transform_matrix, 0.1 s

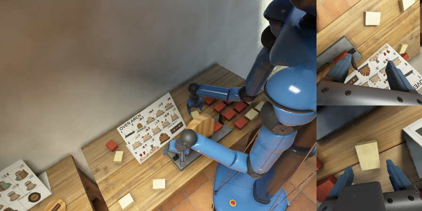R 447 -238 75, -1 0 -100, 80 60 -1, 78. L 466 216 251, 42 0 -91, 89 17 42, 78. Base. Camera 237 648 1194, 33 -58 -74, -93 -32 -16
right matrix: -0.602 0.799 -0.006 0.447 0.799 0.602 -0.004 -0.238 0.001 -0.007 -1.000 0.075; gripper: 0.078
left matrix: -0.154 0.893 0.423 0.466 0.985 0.172 -0.005 0.216 -0.077 0.416 -0.906 0.251; gripper: 0.078
base: 0.000 0.000 0.000

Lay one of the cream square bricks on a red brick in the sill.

right matrix: -0.601 0.799 -0.005 0.447 0.799 0.601 -0.004 -0.237 0.000 -0.007 -1.000 0.063
left matrix: -0.154 0.893 0.423 0.467 0.985 0.172 -0.005 0.216 -0.077 0.416 -0.906 0.251
